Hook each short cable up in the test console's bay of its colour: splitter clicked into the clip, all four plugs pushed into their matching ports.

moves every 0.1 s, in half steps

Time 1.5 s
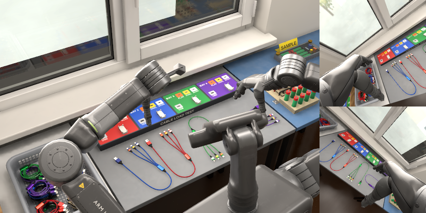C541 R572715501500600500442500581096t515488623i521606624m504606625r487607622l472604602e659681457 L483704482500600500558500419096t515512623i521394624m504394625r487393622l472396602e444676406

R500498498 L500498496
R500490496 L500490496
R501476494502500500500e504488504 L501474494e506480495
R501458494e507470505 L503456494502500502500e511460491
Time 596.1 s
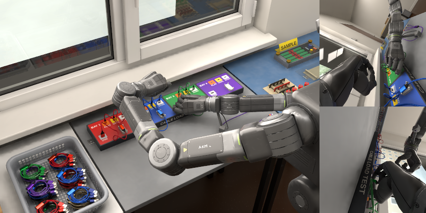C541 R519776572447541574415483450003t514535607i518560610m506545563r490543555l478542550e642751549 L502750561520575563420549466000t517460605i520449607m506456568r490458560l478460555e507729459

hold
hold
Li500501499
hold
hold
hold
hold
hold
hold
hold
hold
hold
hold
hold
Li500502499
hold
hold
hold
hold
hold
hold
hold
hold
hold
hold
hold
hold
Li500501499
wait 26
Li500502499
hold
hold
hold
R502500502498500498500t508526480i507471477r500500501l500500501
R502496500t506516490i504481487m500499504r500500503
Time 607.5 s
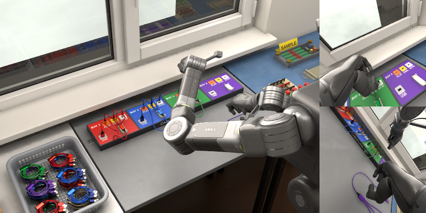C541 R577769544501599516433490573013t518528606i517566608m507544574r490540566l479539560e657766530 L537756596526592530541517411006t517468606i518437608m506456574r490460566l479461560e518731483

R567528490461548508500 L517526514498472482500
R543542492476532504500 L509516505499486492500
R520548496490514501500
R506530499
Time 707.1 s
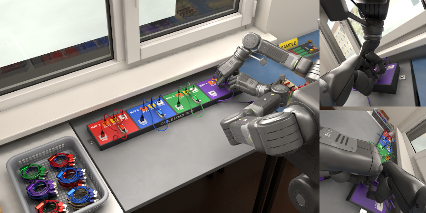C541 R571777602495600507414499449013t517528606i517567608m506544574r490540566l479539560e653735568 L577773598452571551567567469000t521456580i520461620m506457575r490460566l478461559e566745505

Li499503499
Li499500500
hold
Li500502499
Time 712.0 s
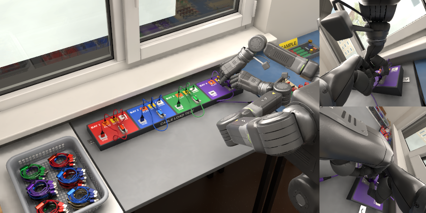C541 R573775603491598517410499457003t518533607i519557609m506544568r490540560l479540554e660739567 L578767594452572551567567469000t521456580i518452624m506457575r490460566l478461559e563745504

R500498498500492498500i501495497m500500497r500501498l500501498 L493502507494502497500e491488511
R500500498496488498500 L491506511494502497500e491484511
R502502498494490497500 L491510511e497486510
R502502496493494495500m500501498r499501499l500501499 L489510511e501490508
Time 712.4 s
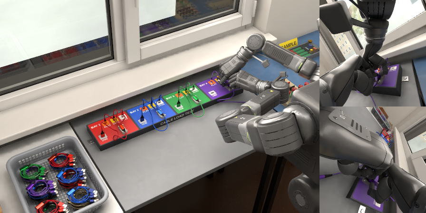C541 R573775603492599513413499451003t518533607i519557608m506544565r491541558l479541552e658737568 L577769596454574549568565466000t521456580i518452624m507457574r490460566l478461559e562743507

R502504496493496495500 L491510511e503494506
R500504496494498497500 L493508507m499499500
R500504498494498497500 L494508505
R500506498 L496506502
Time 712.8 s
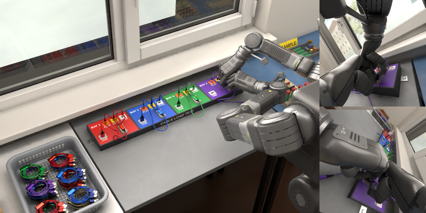C541 R573776603495600508413500450003t518534606i519557608m506545563r490542557l478541551e655735568 L576771598454574549568565466000t521456580i518452624m506457574r490460566l478461559e562742507

L498506500
L500504498
L500504498i499497501
L498504498
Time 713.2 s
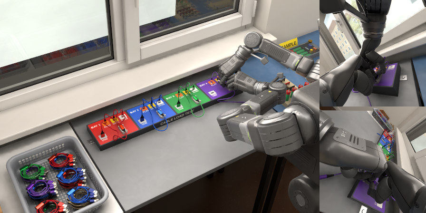C541 R573776603495600507414500450003t518534606i519558608m506545563r490542557l478541551e655735568 L576772599454574549568565466000t521456580i517451625m506456574r490460566l478461559e563742507

Lm501500500
hold
Li500499500
Li500499500
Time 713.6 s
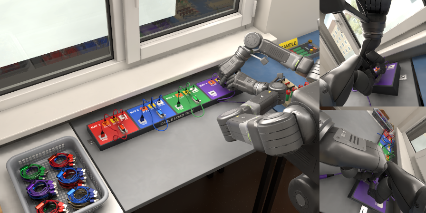C541 R573776603495600507414500450003t518534606i519558608m506545563r490542557l478541551e655735568 L576772598454574549568565466000t521456580i517450625m507456574r490460566l478461559e563742507

hold
Li500504499
hold
hold
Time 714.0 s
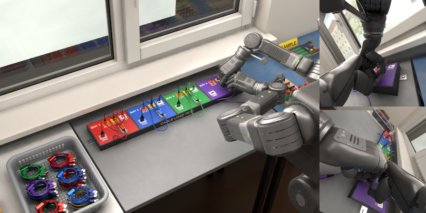C541 R573776603495600507414500450003t518534606i519558608m506545563r490542557l478541551e655735568 L575772598454574549568565466000t521456580i517451625m507456574r490460566l478461559e563742507

Li500502499
Li501504498
Li500503499
Li500501500m499500501
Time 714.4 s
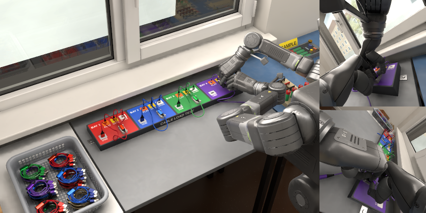C541 R573776603496600507414500450003t518534606i519558608m506545563r490542557l478541551e655735568 L575772599454574549568565466000t521456580i517452624m507456574r490460566l478461559e563742507

hold
Li501504498
hold
L500502498
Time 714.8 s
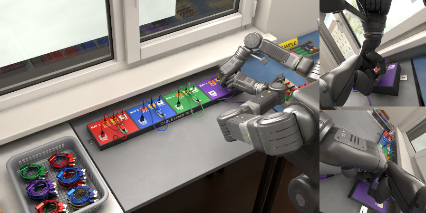C541 R573776603496600507414500450003t518534606i519558608m506545563r490542557l478541551e655735568 L575772598454574549568565466000t521456580i517452624m506456575r490460566l478461559e563742507

L500506498i500502499
L500508496
Rt500503499i501494496r500501499 L498510496m501500500
L498514496i501509497
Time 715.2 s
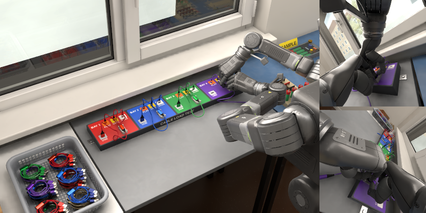C541 R573776603496600507414500450003t518534606i519558609m506545563r490542557l478541551e655735568 L576773598454574549568565466000t521456580i517451625m506456575r490460566l478461559e563743507

L496516496i501504498
Li501507497
Li502509496
Li502513495
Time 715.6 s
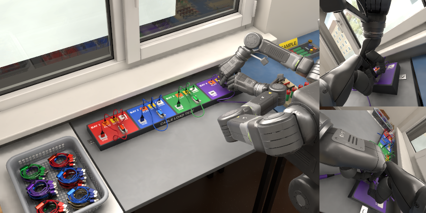C541 R573777603496600508414500450003t518534606i519558608m506545563r490542556l478541551e655735568 L576773598454573550568566466000t521456580i517450625m507456575r490460566l478461559e563743507

Li503514494
Li503515494
Rt500502500i500496498 L498510498i501511495
Rt500501500i500499500 L502502502i499512494
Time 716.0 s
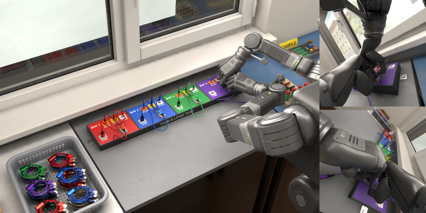C541 R573776603496600508414500450003t517534606i518558608m506545563r490542556l478541551e655735568 L575773598454573550568566467000t521456580i517452624m507456575r490460566l478461559e563743507

Rt500499500i500501500 L502496500i503515494
R498498500t500498500i500502500 L504490500i503513494
R500496500t500497500i500503500 L507482493i503514494m499500500
R500494498t500497500i500504500 L508472481i502511494
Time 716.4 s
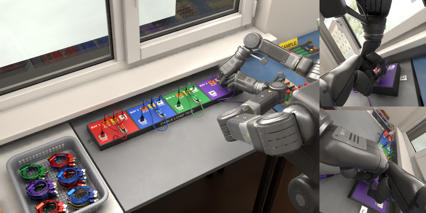C541 R573777603496600507414500450006t518532606i518559608m506545563r490542556l478541551e655735568 L576771598454574549568565466000t521457581i518459622m506457574r490460566l478461559e563742507

R502490498t500497500i499506500m500499504r500499502l500499502 L499460468498504498500i500503499
R500488498t500499500m500500506r500499504l500499503 L481452452495510492500i499496502e430498478
R502480498m500500506l501497504 L461448443493518485500i499494503e400494463
R503464494500502500500m500500506r500499506l501499505 L443452445490526477500i500497501e382490445
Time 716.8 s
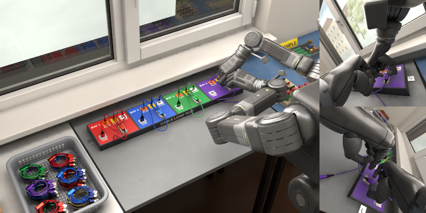C541 R573774603496600507414500450011t518529606i517565608m506544568r490541560l478540554e655735569 L573763590461578549569560459000t521457581i518457623m506457574r490460566l478461559e550742503

R512442495498506502500m500499505 L434458458487532473500i500498501e383484435
R524422500494516503500m500499504r500499505 L436470480485534471500e398478437
R533418509490530505500r500500502l500500502 L442482503485536469500i499496501e415472446
R530438521485544507500i500499499r500500502 L450492521485538469500i499498501e432468456
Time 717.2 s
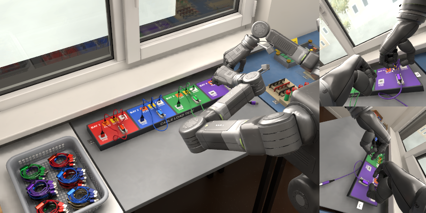C541 R577760603494600505408497460010t518530606i517565608m506543574r490540565l479540558e661733571 L561757585490588546567540437000t521456580i518455624m506457574r490460566l478461559e529738490

R523466528481552510500 L453498531487536469500e445466467
R515484531479558512500i500499500 L455502534487534469500e456464478
R513496531481558512500 L459502532487532473500i500499501
R511500529481558512500 L468500525490526479500
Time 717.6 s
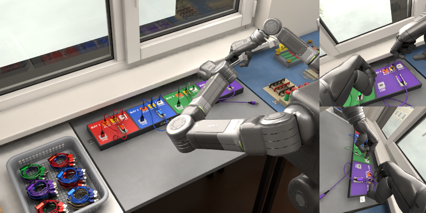C541 R580756608487599496401487495010t518530606i518565608m506543574r490540566l479539559e668737570 L554758591517591538557522421000t521456580i517453624m506457574r490460566l478461559e519731485

R509502529481558510500 L476500518495518484500
R509506527481558510500
R509508529481558512500
R509508529481558512500
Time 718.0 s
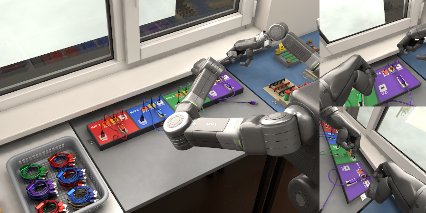C541 R582757615475596489411481542010t518530606i517564608m506543574r490540566l479539559e673742566 L551758594529590532549515414000t521456580i518454624m506457574r490460566l478461559e517728485

R509506529481558512500
R507508528481558510500
R506508524481554510500
R504506522485546509500 L500498500
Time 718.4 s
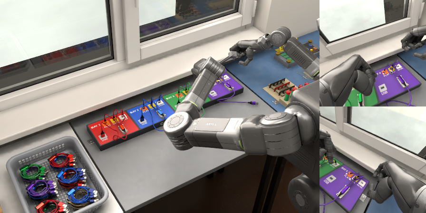C541 R583759621463592489437484576010t518530606i517564608m506543574r490540566l479539559e673747562 L551758594528590532550515414000t521456580i518454624m506457574r490460566l478461559e517728485

R505504516489532507500
R503500506494516503500
hold
hold
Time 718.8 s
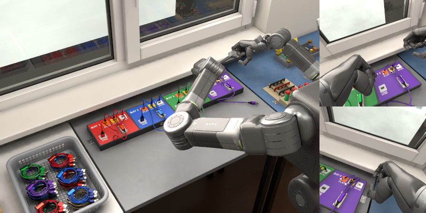C541 R584759624458590490450486585010t518530606i517564608m506543574r490540566l479539559e672749560 L551758595528590532550515414000t521456580i518454624m506457574r490460566l478461559e517728485

hold
Lt500500501i499497501
Lt500500511i498485504
Lt497513534i497465504
Lt495540542i498451500
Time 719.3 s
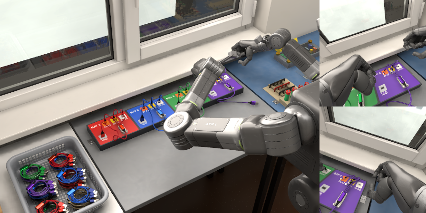C541 R584759624458590490449486585010t518530606i517564608m506543574r490540566l479539559e672749560 L551758595528590532550515414000t520457593i516439628m506457574r490460566l478461559e517728485

Lt495551531i499455496l501500500
Lt497544511i500470495
Lt499523499
Lt500509498
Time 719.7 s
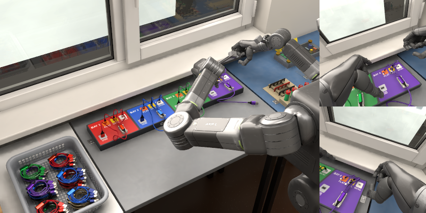C541 R584759624458590490449486585010t518530606i517564608m506543574r490540566l479539559e672749560 L551758595528590532550515414068t515509624i515396624m506457574r490460566l478462559e517728485

hold
Lt499495501i500502501
R500496502500494496500 L502498500498498500500t499489501i500508501
R499494506497486494500 L504498502494494503500t500488501i500511501
